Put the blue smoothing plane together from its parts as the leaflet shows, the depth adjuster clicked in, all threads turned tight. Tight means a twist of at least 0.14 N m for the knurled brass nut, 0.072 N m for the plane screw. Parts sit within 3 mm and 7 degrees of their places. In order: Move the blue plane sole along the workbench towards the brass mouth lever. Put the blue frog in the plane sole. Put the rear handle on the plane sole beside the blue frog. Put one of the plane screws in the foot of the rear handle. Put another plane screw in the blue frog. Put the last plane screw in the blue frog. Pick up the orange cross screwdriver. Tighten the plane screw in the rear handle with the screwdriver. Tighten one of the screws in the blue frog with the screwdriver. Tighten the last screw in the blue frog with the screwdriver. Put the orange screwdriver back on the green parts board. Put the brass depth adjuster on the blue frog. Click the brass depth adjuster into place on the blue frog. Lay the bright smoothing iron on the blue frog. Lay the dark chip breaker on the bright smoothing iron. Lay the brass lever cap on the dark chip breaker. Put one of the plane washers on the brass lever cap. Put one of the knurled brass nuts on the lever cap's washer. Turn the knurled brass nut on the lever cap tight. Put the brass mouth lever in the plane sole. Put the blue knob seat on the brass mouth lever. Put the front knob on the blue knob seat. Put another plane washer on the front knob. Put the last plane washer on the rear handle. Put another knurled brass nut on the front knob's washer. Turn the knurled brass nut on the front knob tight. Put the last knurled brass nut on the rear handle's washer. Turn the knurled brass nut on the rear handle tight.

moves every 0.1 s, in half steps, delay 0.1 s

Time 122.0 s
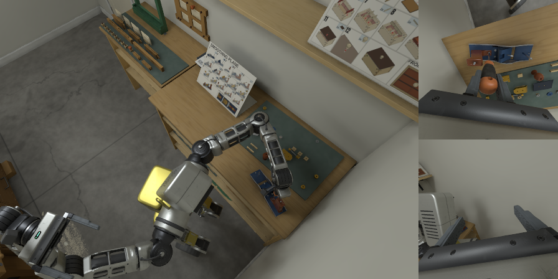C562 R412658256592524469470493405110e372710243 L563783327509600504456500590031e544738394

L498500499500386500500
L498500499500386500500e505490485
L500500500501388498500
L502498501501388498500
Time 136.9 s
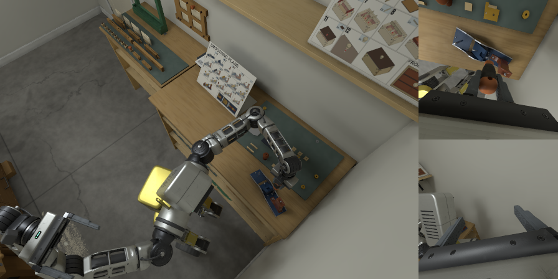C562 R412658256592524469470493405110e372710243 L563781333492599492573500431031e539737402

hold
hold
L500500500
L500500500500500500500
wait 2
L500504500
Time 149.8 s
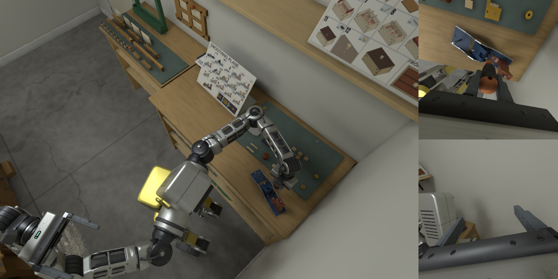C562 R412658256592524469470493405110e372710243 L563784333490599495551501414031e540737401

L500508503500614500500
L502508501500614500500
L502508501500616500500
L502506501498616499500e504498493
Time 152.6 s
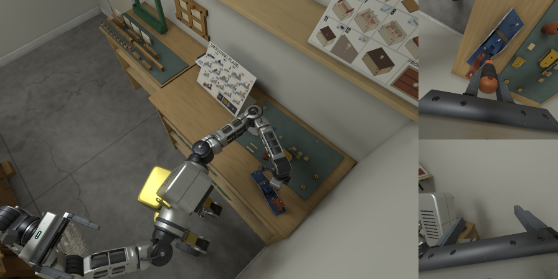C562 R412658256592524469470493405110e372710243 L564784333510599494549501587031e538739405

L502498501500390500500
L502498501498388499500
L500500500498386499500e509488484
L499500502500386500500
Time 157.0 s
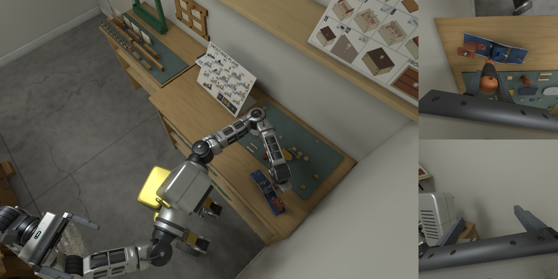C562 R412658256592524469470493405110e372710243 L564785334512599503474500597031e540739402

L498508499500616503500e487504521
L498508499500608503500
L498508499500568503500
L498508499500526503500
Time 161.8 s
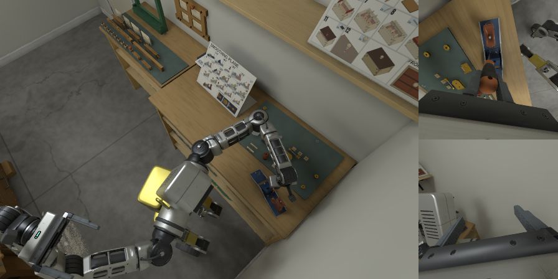C562 R412658256592524469470493405110e372710243 L563785334501599512400501503031e543736396

L503508497496616502500
L500508497496616502500e489506522
L500508497497616503500e487502524
L500508497497616503500
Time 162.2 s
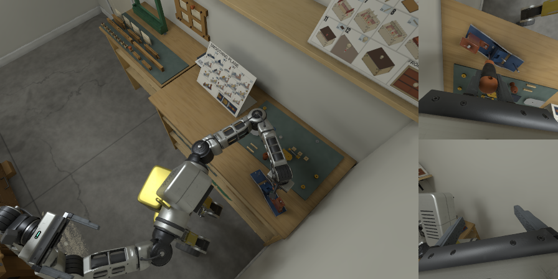C562 R412658256592524469470493405110e372710243 L564785334511599506446501584031e540737400

L500508497499616504500
L498508496500616503500
L497508497500616503500
L498508499500608503500
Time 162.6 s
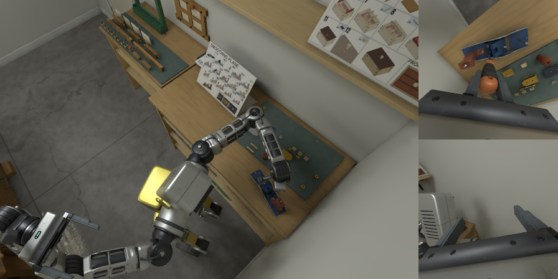C562 R412658256592524469470493405110e372710243 L564785333512599497528500596031e538739404

L498508499500568503500
hold
hold
L499508502500502503500
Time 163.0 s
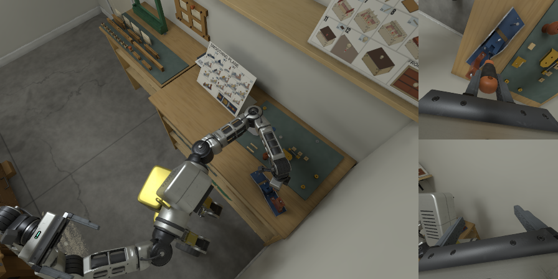C562 R412658256592524469470493405110e372710243 L564785333510599493554500584031e538740405

hold
hold
L497500500e499492502
L497494500502492501500
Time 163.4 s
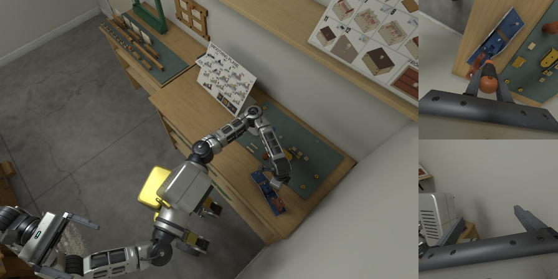C562 R412658256592524469470493405110e372710243 L564785333510599493555501584031e537740405

L499492502500452503500
L499494502500410503500
L500498500500392500500
L500500500501388498500
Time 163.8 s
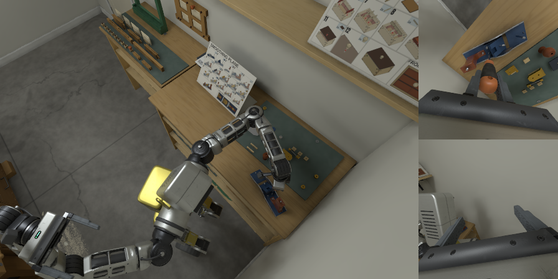C562 R412658256592524469470493405110e372710243 L564784333510599499502501600031e539739403

L502500501501386498500e510488482
L500498503498386499500
L499498502498386499500
L497500500500386500500
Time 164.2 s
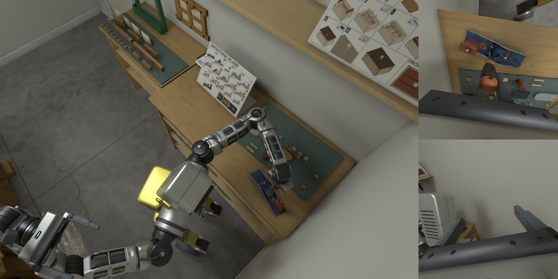C562 R412658256592524469470493405110e372710243 L564784334508599507426501567031e541737399

L498500499500386500500e509492481
L498500499500386500500
L499500502500386500500
L499500502501386498500
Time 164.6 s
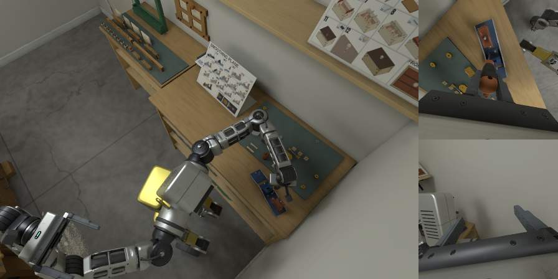C562 R412658256592524469470493405110e372710243 L563784334499599511401500488031e542736396

L498500499501386498500e499494502
L500500497500386500500
L498498499498386499500
L498498499500388500500
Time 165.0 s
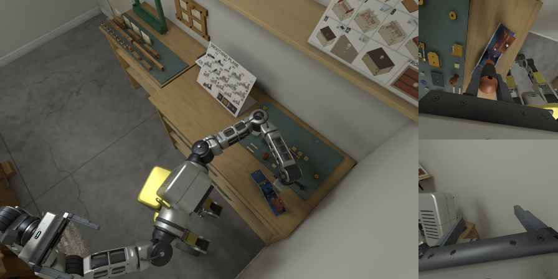C562 R412658256592524469470493405110e372710243 L563784334491599507444501417031e542736397

L498500499500388500500
L501500498501386498500e490496518
L501500498501386498500
L500500500500386500500
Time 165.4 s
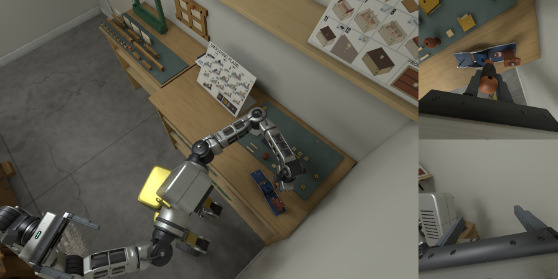C562 R412658256592524469470493405110e372710243 L563784333490599498526501403031e540735400

L500500500500386500500
L501500498500394500500e488492516
L501502498500434500500
L500504500500476500500
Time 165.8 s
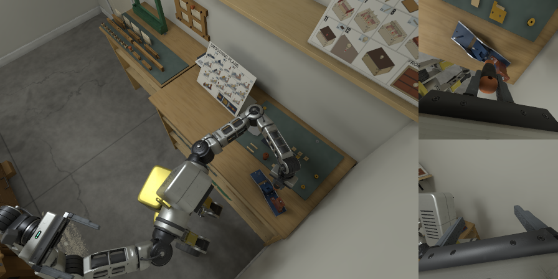C562 R412658256592524469470493405110e372710243 L563784333493599491583500444031e538735404

L500506500
L500510500
hold
L500512500
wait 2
L500512503499486502500
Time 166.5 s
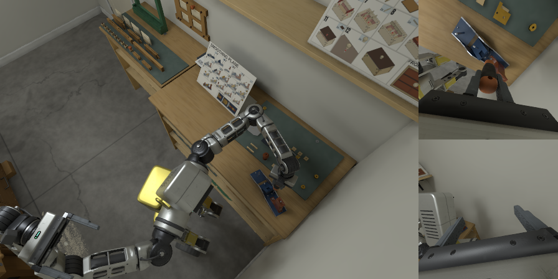C562 R412658256592524469470493405110e372710243 L563784333494599491584500445031e538735404

L502512501499472502500
L500510500500480500500
L500508500
L500502500
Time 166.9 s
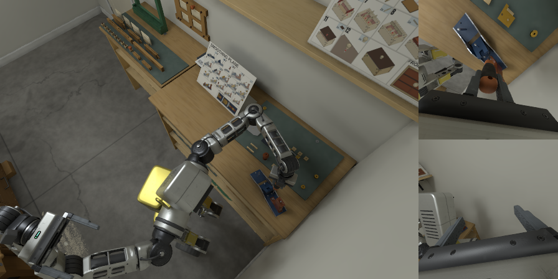C562 R412658256592524469470493405110e372710243 L563784333495599490590500457031e537735404

L500494500
L499490502500498500500
L500488500
L500492500
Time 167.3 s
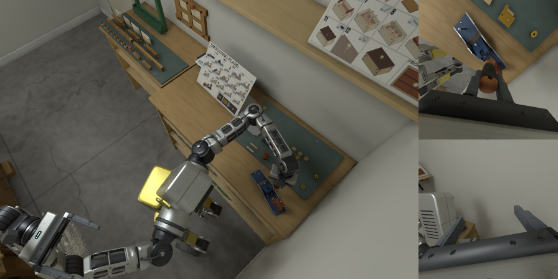C562 R412658256592524469470493405110e372710243 L563783333495599490591500458031e537734404

hold
L502498501500498500500
hold
hold
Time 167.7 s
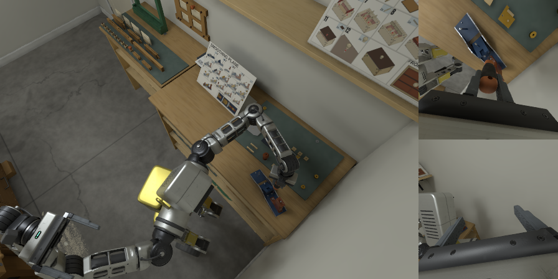C562 R412658256592524469470493405110e372710243 L563782333495599490591500459031e537734404

hold
L500500500500498500500
hold
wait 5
L497504497499500502500
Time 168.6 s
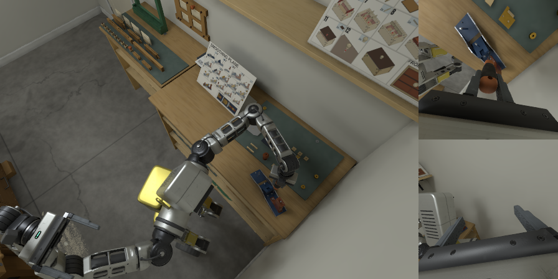C562 R412658256592524469470493405110e372710243 L563782333495599490591500459031e537734404

L495508496
L497508497
L500506500
L500506500
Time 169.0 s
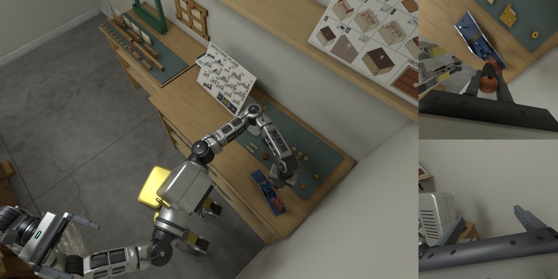C562 R412658256592524469470493405110e372710243 L563784333495599490591501459031e537735404

L500506500
L500506500
L499506502
hold
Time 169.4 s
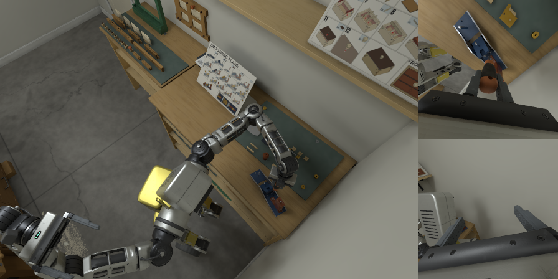C562 R412658256592524469470493405110e372710243 L563785333495599490591500460031e537735405

hold
L500502500500500503500
hold
hold
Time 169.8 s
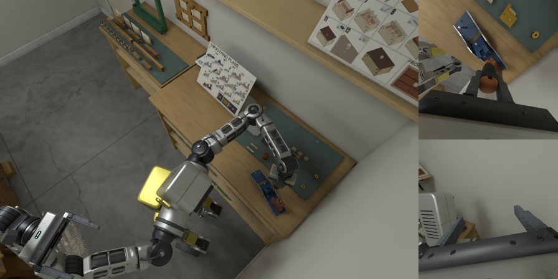C562 R412658256592524469470493405110e372710243 L563785333495599489591501460031e537735405

L497504500502546501500
L497506500502594501500
L499508502500612503500
L499508502500612503500e511500481
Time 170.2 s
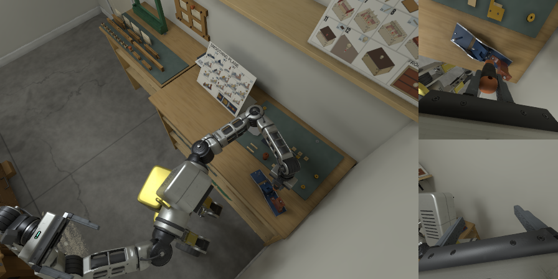C562 R412658256592524469470493405110e372710243 L563785333490599494557501418031e539736402

L499508502499612502500e510498482
L499508504499612502500e510502482
L500508503499612502500e509502484
L500508503500608500500
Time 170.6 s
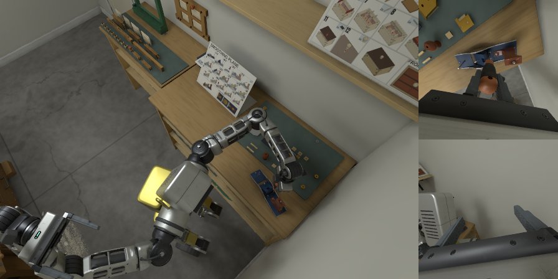C562 R412658256592524469470493405110e372710243 L563785333489599504478501403031e541735398

L502508501500584500500
L502508501499560502500
L502508501499548502500
L502508501499546502500
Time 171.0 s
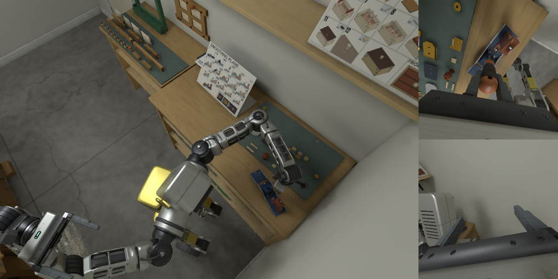C562 R412658256592524469470493405110e372710243 L563785334492599509433501426031e542736396

L502508501499546502500
L502508501500546500500
L500508500498546499500
L502508501499544502500
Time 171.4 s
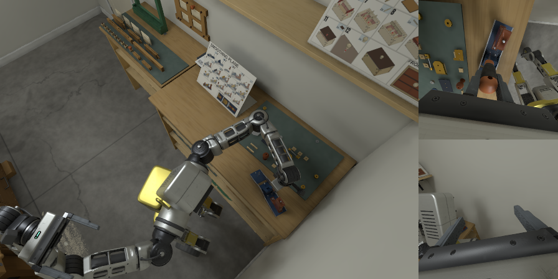C562 R412658256592524469470493405110e372710243 L563785334495599511412502452031e542736396

L503508500499534502500
L501508498499524502500
L500500500500492500500
hold
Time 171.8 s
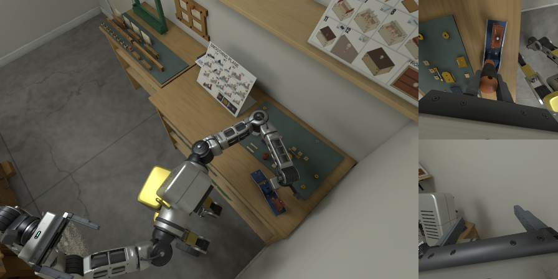C562 R412658256592524469470493405110e372710243 L563785334497599512407501463031e543737396

hold
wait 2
L500504500
L500506500498502499500
L500506500498516499500
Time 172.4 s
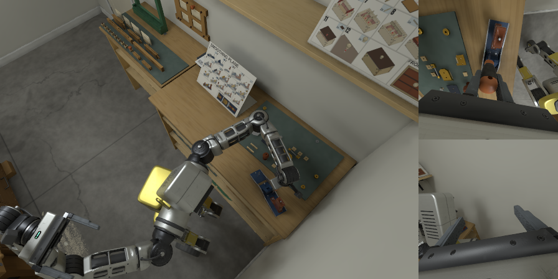C562 R412658256592524469470493405110e372710243 L563785334496599512408501461031e542737396

L501508498500530500500
L503508500500534500500
L503508500499532502500
L502508501497520500500
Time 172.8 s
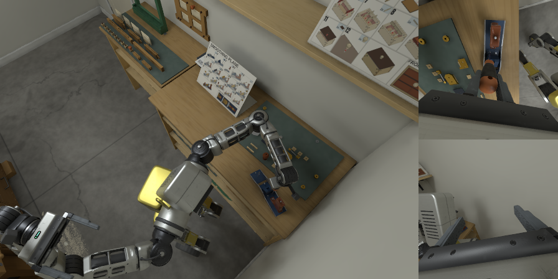C562 R412658256592524469470493405110e372710243 L563785334499599512402501479031e543737396

hold
L501508498500504500500
hold
hold
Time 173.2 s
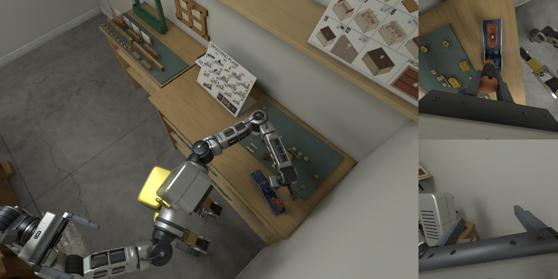C562 R412658256592524469470493405110e372710243 L563785334499599512401501484031e543737396

hold
L500508500498520499500
L500508500498538499500
L503508500499546502500
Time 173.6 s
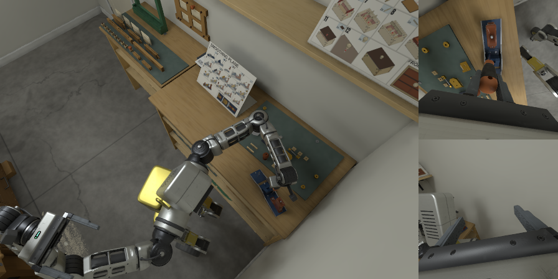C562 R412658256592524469470493405110e372710243 L563785334501599512400502493031e542737396

L503508500499544502500
L501508498499534502500
L500500500500496500500
L500500500500486500500
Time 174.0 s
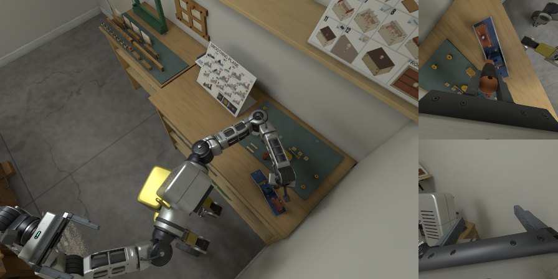C562 R412658256592524469470493405110e372710243 L563785334503599512401501517031e542738397

hold
hold
hold
L501504498
L501506498500502500500
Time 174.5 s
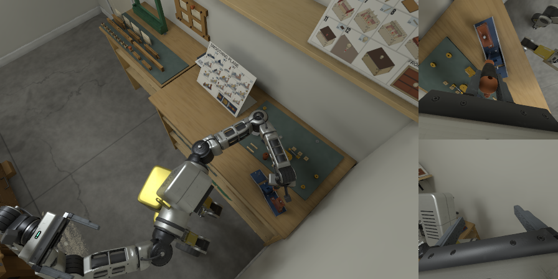C562 R412658256592524469470493405110e372710243 L563785334502599512401501511031e542738397

L501506498500516500500
L501508498499530502500
L501508498497534500500
L500508500498534499500
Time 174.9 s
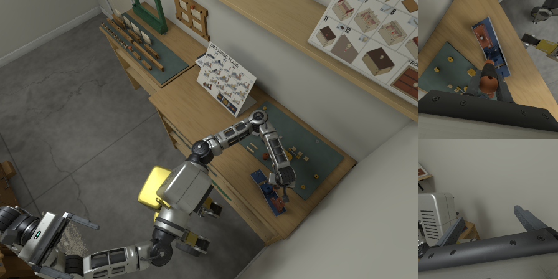C562 R412658256592524469470493405110e372710243 L564785334504599512403501524031e542738397

L500508500500522500500
L501508498499510502500
hold
hold
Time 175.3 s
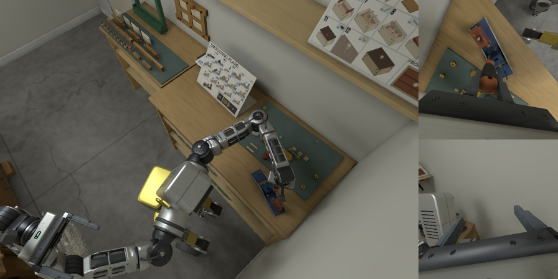C562 R412658256592524469470493405110e372710243 L564785334505599511406501534031e542738397

L500508500500490500500
L498506499500476500500
L500506500500480500500
L500502500
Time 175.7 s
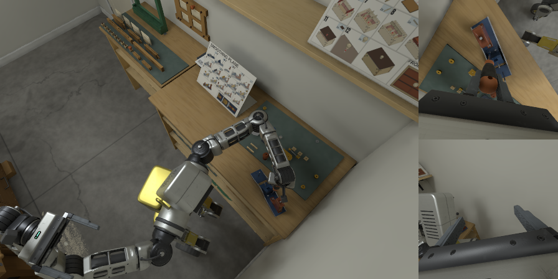C562 R412658256592524469470493405110e372710243 L563785334504599512403501524031e542738397

L500496500
L500490500498492499500
L496486499498454499500
L491486498500416500500e502486491
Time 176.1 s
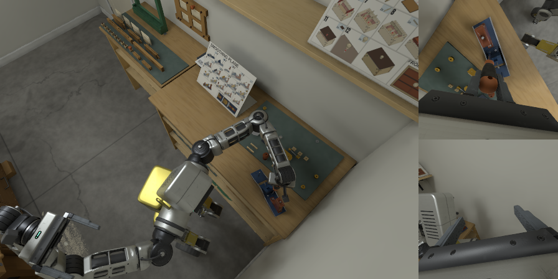C562 R412658256592524469470493405110e372710243 L563783334502599512400501509031e542738397

L488488495500398500500
L488490492500394500500
L485496493500394500500
L484498491500394500500
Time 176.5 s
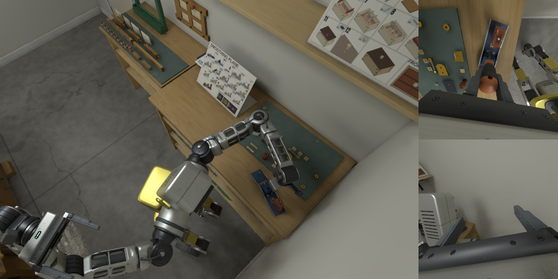C562 R412658256592524469470493405110e372710243 L561781333494599510417501444031e543736395

L484500491500394500500
L485500493500394500500e492492512
L490500494500394500500
L492498493501394498500
